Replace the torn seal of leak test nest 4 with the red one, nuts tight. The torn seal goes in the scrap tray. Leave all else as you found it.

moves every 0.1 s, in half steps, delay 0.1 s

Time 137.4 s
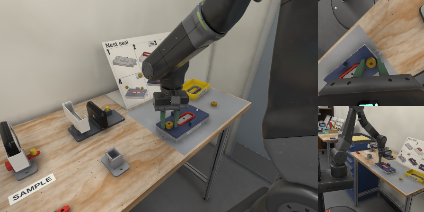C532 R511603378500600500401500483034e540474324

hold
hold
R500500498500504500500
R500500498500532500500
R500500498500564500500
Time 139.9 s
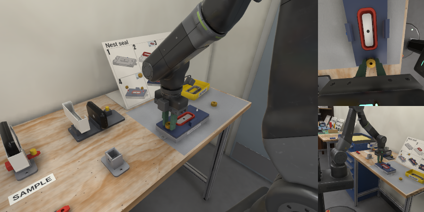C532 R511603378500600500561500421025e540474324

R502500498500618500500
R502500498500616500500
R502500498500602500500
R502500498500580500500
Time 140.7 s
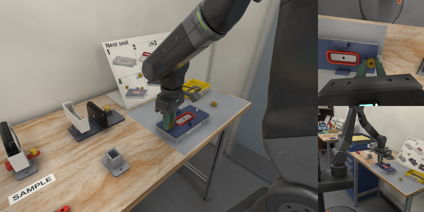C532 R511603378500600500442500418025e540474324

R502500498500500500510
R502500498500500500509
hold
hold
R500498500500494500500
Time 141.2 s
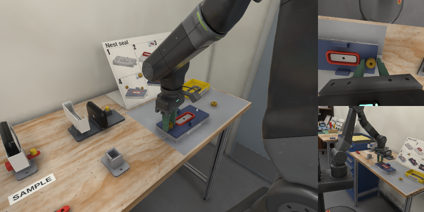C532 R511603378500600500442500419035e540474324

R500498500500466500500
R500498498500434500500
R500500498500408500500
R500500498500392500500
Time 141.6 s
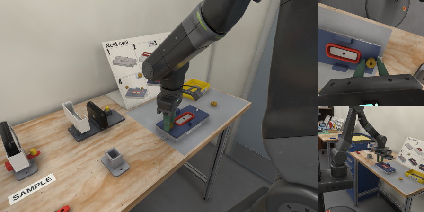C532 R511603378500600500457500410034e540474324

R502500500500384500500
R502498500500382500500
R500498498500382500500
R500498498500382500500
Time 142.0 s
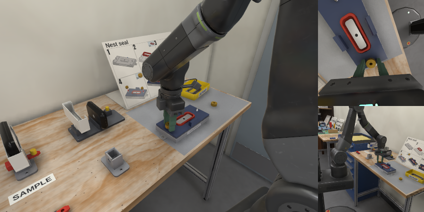C532 R511603378500600500547500412034e540474324

R502500498500382500500
R502500500500384500500
R500498500498384500500
R500498500500382500500
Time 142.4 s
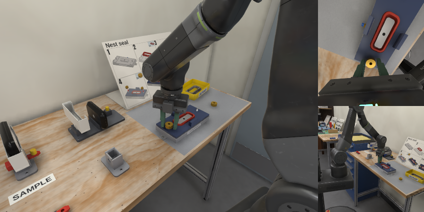C532 R511603378500600500596500471034e540474324

R502500498500382500500
R502500498500382500500
R500498498500382500500
R500498498500384500500
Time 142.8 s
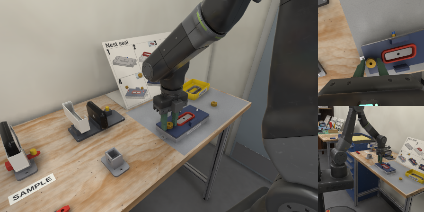C532 R511603378500600500576500565034e540475324

R500500498500384500500
R502500500500382500500
R502498500500382500500
R500498498500382500500
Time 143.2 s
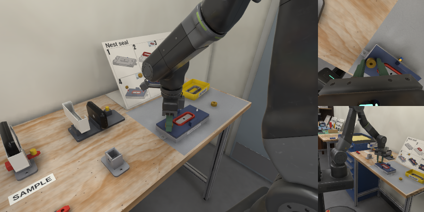C532 R511603378500600500497500600034e540475324

R500500498500382500500
R502500498500382500500
R502498500500384500500
R500498498500386500500
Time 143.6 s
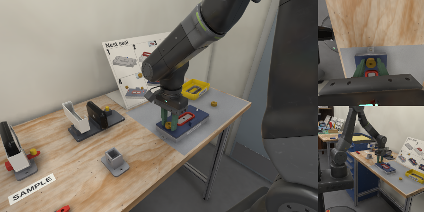C532 R511603378500600500420500561034e540475324

R500500498500400500500
R502500498500420502500
R502498500500454502500
R500498500500484500500
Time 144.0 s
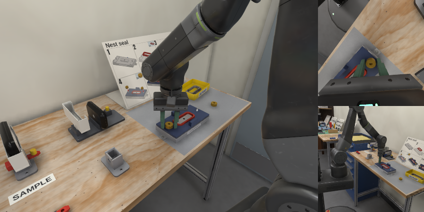C532 R511603378500600500400500490034e540475324

hold
hold
R502500498502500500466
hold
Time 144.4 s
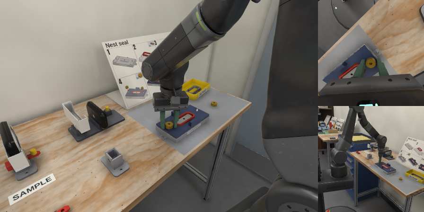C532 R511603378500600500401500483034e540475324

hold
hold
hold
hold
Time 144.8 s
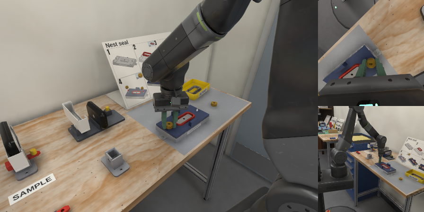C532 R511603378500600500401500483025e540474324

R500498500500506500500
R500498500500534500500
R500498500500566500500
R500498500500592500500
R502498500500608500500
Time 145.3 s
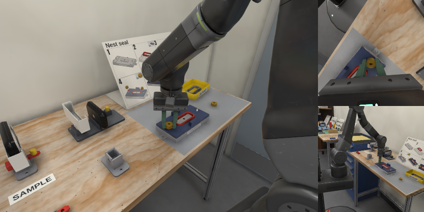C532 R511603378500600500400500508025e540475324

R502498500500616500500
R502498500500618500500
R502498498500618500500
R502498498502618500500
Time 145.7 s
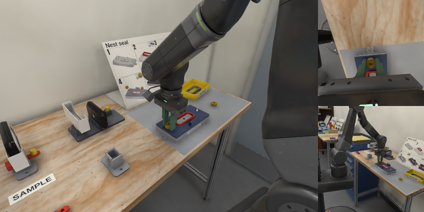C532 R511603378500600500441500581025e540475324

R502498498502618500500
R502498498500618500500
R502498498500616500500
R502498498502616500500
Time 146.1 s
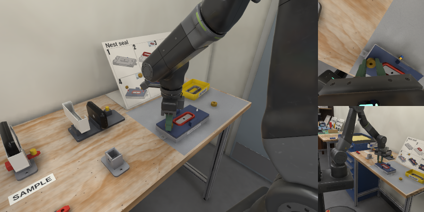C532 R511603378500600500526500597025e540475324

R502498498500618500500
R502498498500618500500
R502498498500618500500
R502498498500618500500
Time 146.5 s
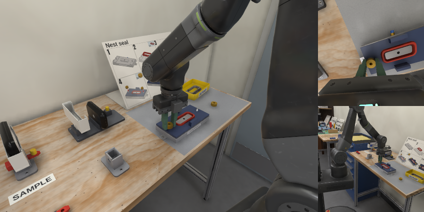C532 R511603378500600500591500541025e540475325

R502498498500618498500
R500498498500618498500
R500498498500618500500
R500498498500618500500
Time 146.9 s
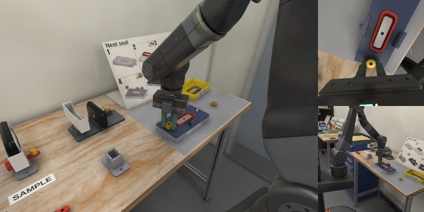C532 R511604378500600500589500454025e540475324

R500498498500616500500
R500498498500616500500
R500498498500618500500
R500498498500616500500
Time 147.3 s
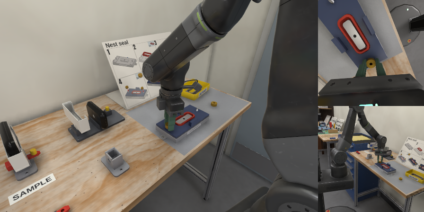C532 R511604378500600500521500402025e540475324

R500498498500602500500
R500498498500580500500
R500498498500546500500
hold
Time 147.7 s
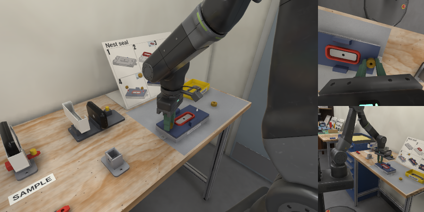C532 R511604378500600500448500415025e540475324

hold
hold
R500498498500500500510
R500498498500500500509
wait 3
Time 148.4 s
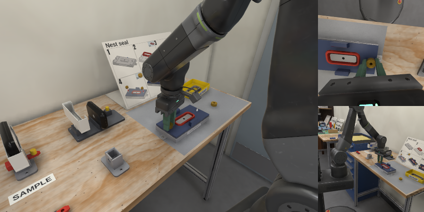C532 R511604378500600500442500418025e540475324

hold
R502500500500480500500
R502500500500442500500
R502498500500410500500
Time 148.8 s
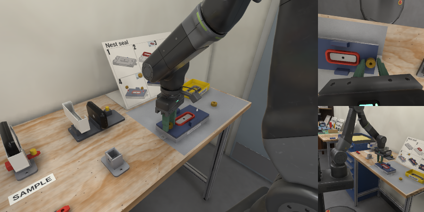C532 R511604378500600500447500415034e540475324

R500498498500394500500
R500498498500386500500
R502500498500382500500
R502500498500382500500
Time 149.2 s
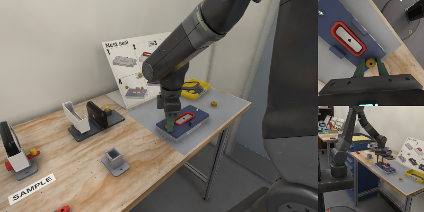C532 R511603378500600500521500402034e540475324

R500500498500382500500
R500498500500382500500
R502498500500384500500
R502498498500384500500
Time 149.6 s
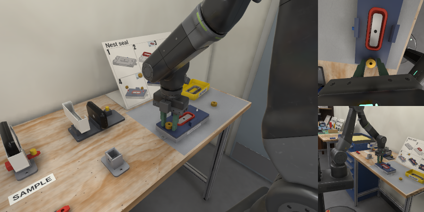C532 R511604378500600500589500455034e540475324

R500500498500382500500
R500500498500382500500
R500498500500382500500
R502498500500382498500
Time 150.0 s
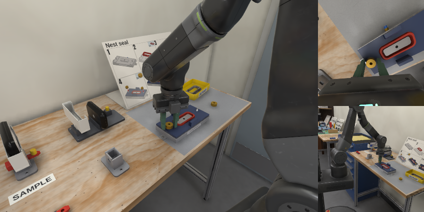C532 R511604378500600500595500531034e540475324

R502500498500382498500
R500500498500384500500
R500498500500384500500
R502498500500382500500
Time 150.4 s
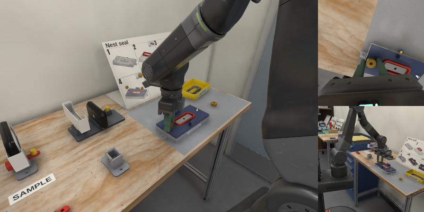C532 R511604378500600500525500597034e539475324

R502500498500382500500
R502500498500388500500
R500498498500398500500
R500498498500426500500
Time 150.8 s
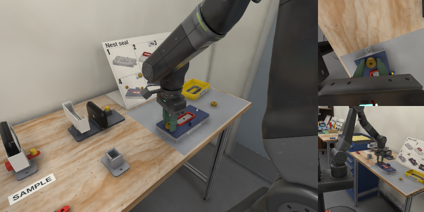C532 R511604378500600500442500581034e540475324

R500498500500466500500
hold
hold
R502500498
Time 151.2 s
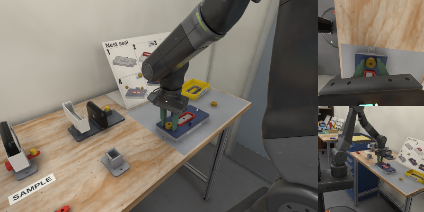C532 R511603378500600500418500557034e540475324

hold
hold
R502500498
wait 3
R500498500500500500466
hold
hold
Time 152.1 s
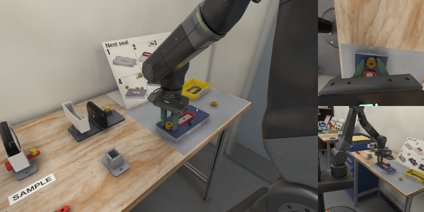C532 R511604378500600500418500558034e540475324

R502500498
hold
hold
R502500498500520500500
R502500498500558500500
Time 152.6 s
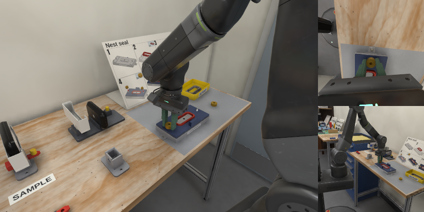C532 R511604378500600500418500558025e540475324

R502500498500590500500
R502500498500606500500
R502500498500614500500
R502500498502618500500
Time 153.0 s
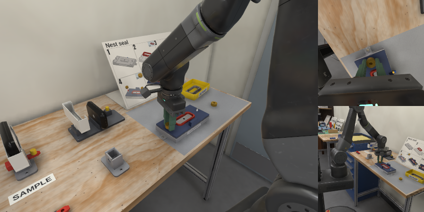C532 R511604378500600500456500590025e540475325

R502500498502618500500
R502500498500618500500
R502500500500618500500
R502500500500618500500
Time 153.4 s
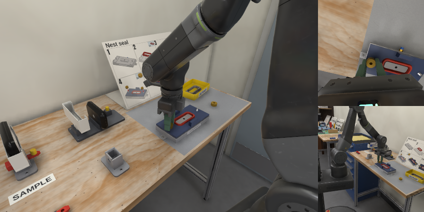C532 R511604378500600500551500586025e540475325

R502500500500618500500
R502500500500616498500
R502500500500616498500
R502500500500618498500
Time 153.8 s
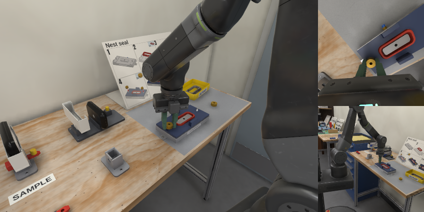C532 R511604377500600500599500514025e540475325

R502500500500618498500
R504500501500618498500
R504500501500618498500
R504500501500618498500
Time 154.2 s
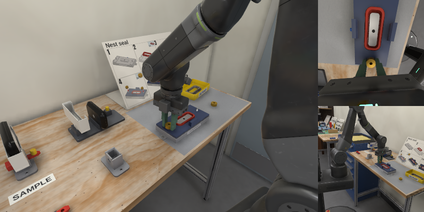C532 R511604378499600500573500432025e540475325

R504500501500616498500
R504500499500616500500
R504500499500612500500
R504500499500602500500
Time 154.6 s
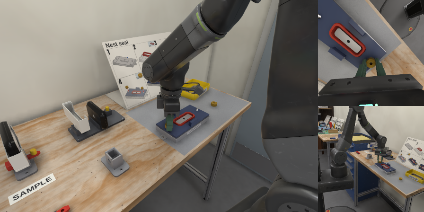C532 R511604378499600500493500400025e540475324

R504500499500574500500
R504500499498534500500
hold
hold
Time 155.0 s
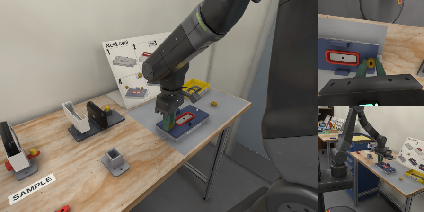C532 R511604378500600500442500418025e540475325

R504500499500500500510
R504500499500500500509
hold
hold
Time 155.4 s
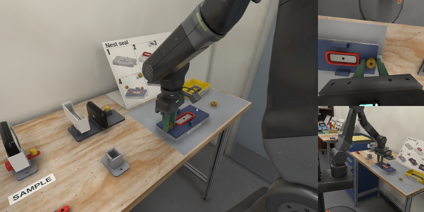C532 R511604378500600500442500419035e540475325

R500498498500492500500
R500498498500460500500
R500498500500424500500
R500500500500400500500
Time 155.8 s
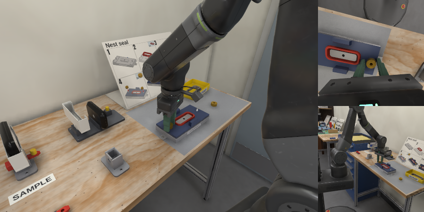C532 R512604378500600500460500408034e540475325

R500500498500388500500
R502498498500384500500
R502498498500382500500
R500500500500382500500
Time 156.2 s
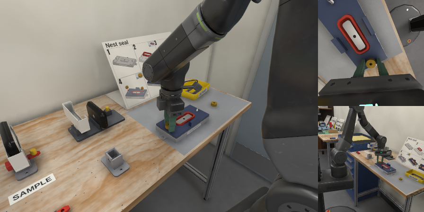C532 R512604378500600500542500409034e540475325

R500500500500384500500
R500498498500384500500
R502498498500382500500
R502500498500382500500
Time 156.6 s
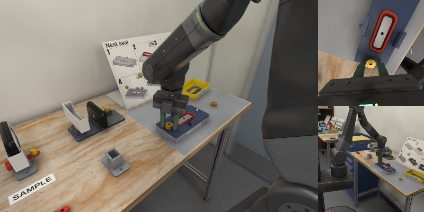C532 R511604378500600500597500475034e540475325

R502500500500382500500
R500498500500382500500
R500498498500382500500
R500500498500382500500
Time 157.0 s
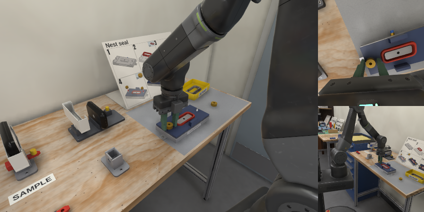C532 R511604378500600500580500560034e540475325

R502500498500384500500
R502498500500384500500
R500498500500382500500
R500500498500382500500
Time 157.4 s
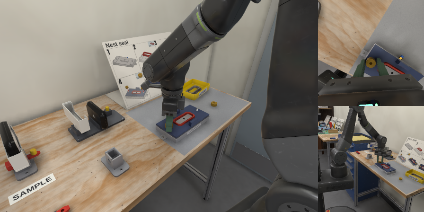C532 R511604378500600500503500600034e540475325

R500500498502384500500
R502498498502394500500
R502498498500410500500
R500500500500446500500
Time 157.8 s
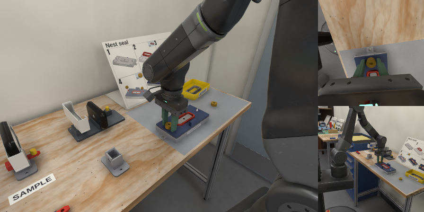C532 R511604378500600500429500570034e540475324

R500500500500482500500
hold
R502498498500500500500
hold
R500498498500500500466
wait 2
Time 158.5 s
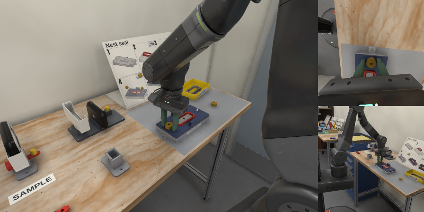C532 R511604378500600500418500558034e540475325

R502500500
hold
hold
R502500498500506500500
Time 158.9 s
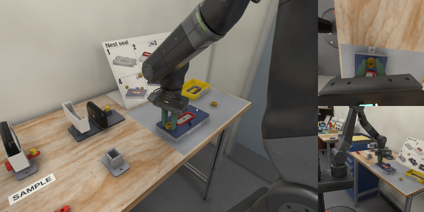C532 R511604378500600500418500558025e539475325

R502500498500534500500
R502500498500566500500
R502500498500594500500
R502500498500610500500
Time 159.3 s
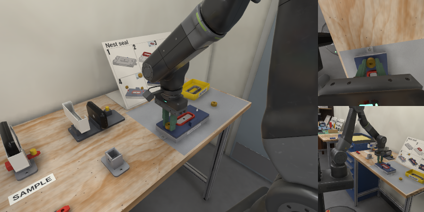C532 R511604378500600500436500577025e540475325

R502500498500616500500
R502500498500618500500
R502500498500618500500
R502500498500616500500
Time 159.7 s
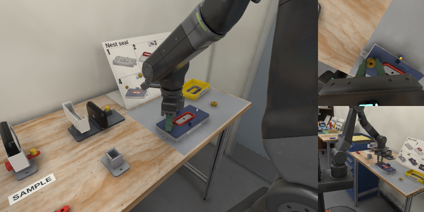C532 R511604378500600500527500596025e540475325

R502500498500616500500
R502500498500618500500
R502500498500618500500
R502500498500618500500
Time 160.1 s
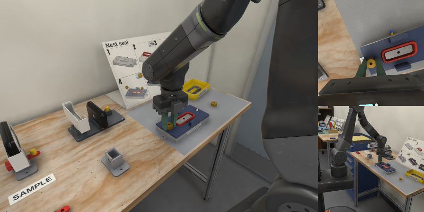C532 R511604378500600500592500540025e540475325

R502500498500618500500
R502500498500618500500
R502500498500618500500
R502500498500618500500
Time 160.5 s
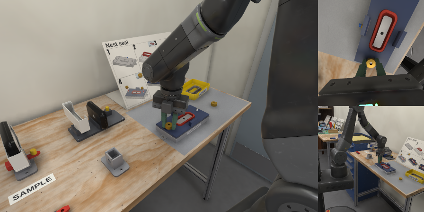C532 R511604378500600500588500453025e540475325

R502500498500618500500
R502500498500616500500
R502500498500616500500
R502500498500616500500
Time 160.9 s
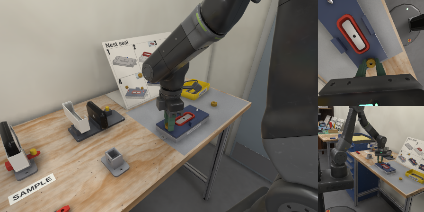C532 R511604378500600500520500402025e539475325

R502500498500604500500
R502500498500586500500
R502500500500554500500
hold
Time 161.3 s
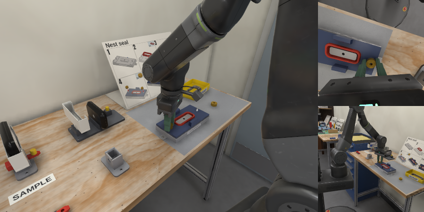C532 R511604378500600500454500411027e539475325

R500500500
hold
R500500500500502500513
hold
hold
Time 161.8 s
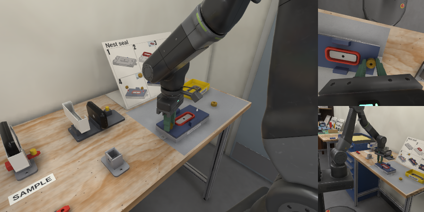C532 R511604377500600500451500413027e539475325

hold
R502496500
R502480498
R506464503500496500500
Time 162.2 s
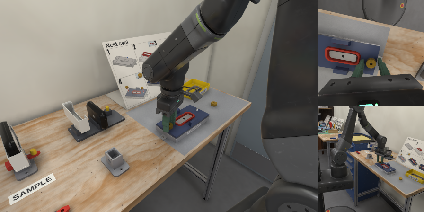C532 R511604378500600500450500413040e539475325

R528464523500476500500
R554474549500452500500
R570486564500440500500
R575494567500436500500
